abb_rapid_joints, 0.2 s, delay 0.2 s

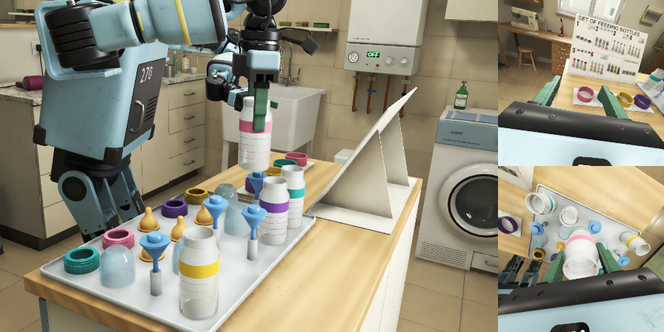R joints 110 71 -83 83 90 -106 -3, 449 -527 252, -1 -1 -100, 25 -97 1, 56. L joints 99 48 -125 138 -28 -69 -70, 437 117 161, 89 -42 -18, -43 -90 -1, 74. Torso joints 498. Base. Camera 509 -1300 416, -8 95 -31, 99 10 5
T_ROB_R: MoveAbsJ [110.1,71.2,-82.7,83.1,90.1,-105.5,-2.5], vmax, fine, tool0;
T_ROB_R: g_MoveTo 56.2;
T_ROB_L: MoveAbsJ [99.4,48.3,-125.3,138.3,-28.2,-69.2,-70.3], vmax, fine, tool0;
T_ROB_L: g_MoveTo 74.0;
Set_torso [497.5];
Set_base [0.0,0.0,0.0];

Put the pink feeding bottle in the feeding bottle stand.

T_ROB_R: MoveAbsJ [109.1,64.2,-83.7,91.9,93.4,-103.3,13.6], vmax, fine, tool0;
T_ROB_R: g_MoveTo 46.3;
T_ROB_L: MoveAbsJ [99.0,48.1,-125.5,137.9,-28.3,-69.0,-70.0], vmax, fine, tool0;
Set_torso [499.0];
Set_base [-0.2,-0.1,0.0];
